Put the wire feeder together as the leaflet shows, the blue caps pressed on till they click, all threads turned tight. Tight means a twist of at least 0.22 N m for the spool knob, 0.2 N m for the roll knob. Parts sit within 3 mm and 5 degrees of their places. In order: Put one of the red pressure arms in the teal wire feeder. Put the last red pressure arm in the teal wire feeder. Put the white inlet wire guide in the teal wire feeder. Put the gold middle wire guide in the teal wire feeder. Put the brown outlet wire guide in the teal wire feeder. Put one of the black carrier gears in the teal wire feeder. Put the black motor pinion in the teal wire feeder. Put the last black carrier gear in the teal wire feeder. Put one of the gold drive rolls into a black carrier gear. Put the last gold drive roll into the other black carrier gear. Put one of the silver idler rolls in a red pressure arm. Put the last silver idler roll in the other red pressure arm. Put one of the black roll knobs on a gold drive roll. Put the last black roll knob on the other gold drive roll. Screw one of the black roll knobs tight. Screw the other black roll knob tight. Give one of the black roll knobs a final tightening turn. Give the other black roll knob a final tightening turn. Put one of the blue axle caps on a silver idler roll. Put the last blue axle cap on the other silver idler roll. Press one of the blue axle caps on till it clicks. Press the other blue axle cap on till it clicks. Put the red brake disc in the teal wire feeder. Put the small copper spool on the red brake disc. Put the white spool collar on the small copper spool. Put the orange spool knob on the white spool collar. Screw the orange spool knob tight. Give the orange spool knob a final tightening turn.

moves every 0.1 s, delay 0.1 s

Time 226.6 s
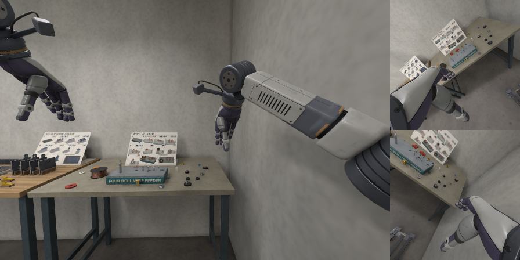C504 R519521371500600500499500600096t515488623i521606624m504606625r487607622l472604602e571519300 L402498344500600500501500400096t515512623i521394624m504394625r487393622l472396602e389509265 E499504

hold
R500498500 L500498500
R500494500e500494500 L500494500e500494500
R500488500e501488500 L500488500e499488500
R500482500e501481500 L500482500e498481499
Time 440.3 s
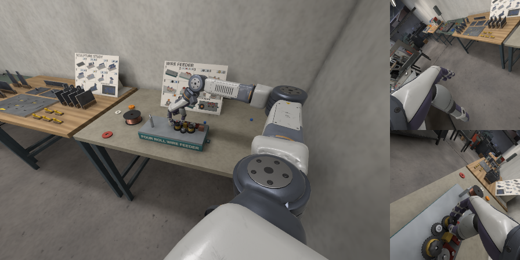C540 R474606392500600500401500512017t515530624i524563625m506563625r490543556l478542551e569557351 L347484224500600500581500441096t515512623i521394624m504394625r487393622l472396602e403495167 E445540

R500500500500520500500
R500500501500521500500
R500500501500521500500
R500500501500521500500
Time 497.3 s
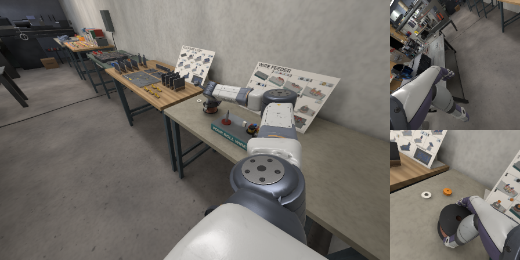C540 R520616452481595527559489580084t514500624i522602624m503595625r487592622l473591608e564560353 L347484224500600500581500441096t515512623i521394624m504394625r487393622l472396602e403495167 E445540

hold
Rt504565488i497456500l500501500
hold
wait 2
R500494497
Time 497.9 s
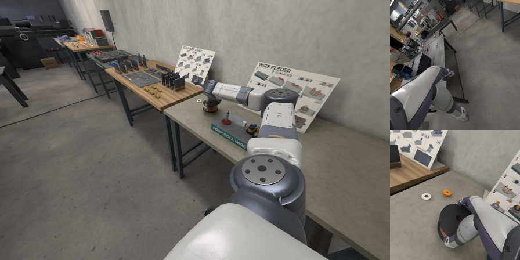C540 R520615452481595527559489580084t515500624i522602624m503595625r487592622l473592608e564560353 L347484224500600500581500441096t515512623i521394624m504394625r487393622l472396602e402495167 E445540

hold
hold
hold
R501485497
R501475496
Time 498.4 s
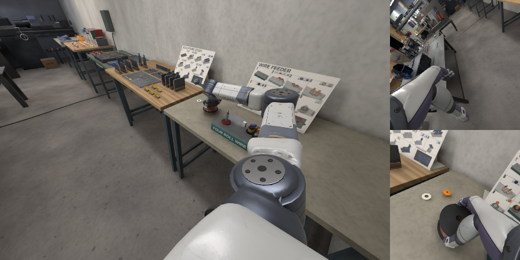C540 R520615452481595527559489580084t515500624i522602624m503595625r487592622l473592608e565560352 L347484224500600500581500441096t515512623i521394624m504394625r487393622l472396602e402495167 E445540

R504462489500501499500
R506457480500502499500
R511454469500504500500
R514456460500504500500
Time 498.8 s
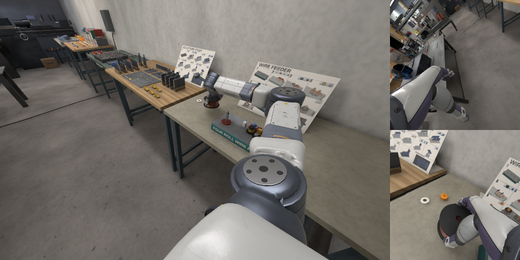C540 R521604448482595527560489579084t515500624i522602624m503595625r487592622l473592608e568558350 L347484224500600500581500441096t515512623i521394624m504394625r487393622l472396602e403495167 E445540

R517460452500505500500e533490476
R519465447500505500500e534493473
R520472445500505500500
R520477445500504500500
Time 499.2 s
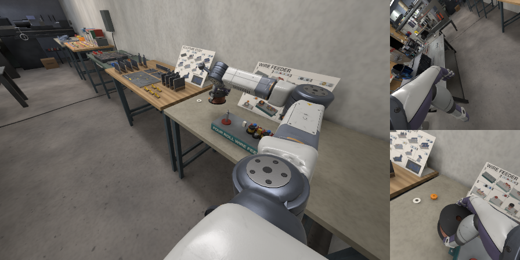C540 R528588429484594529566489575084t515500624i522602624m503595625r487592622l473592608e583553339 L347484224500600500581500441096t515512623i521394624m504394625r487393622l472396602e402495167 E445540

R518484449499504499500
R515489454499503499500i496457500m502469495r502493500
R511496465
R509500474500501500500
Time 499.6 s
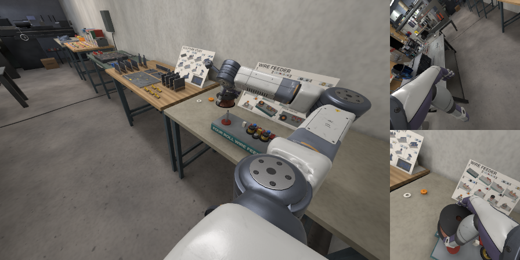C540 R535584411486594530569488571084t515500624i521602624m503595625r487592622l473592608e592551328 L347484224500600500581500441096t515512623i521394624m504394625r487393622l472396602e402495167 E445540

R505502484
R503503491
hold
hold
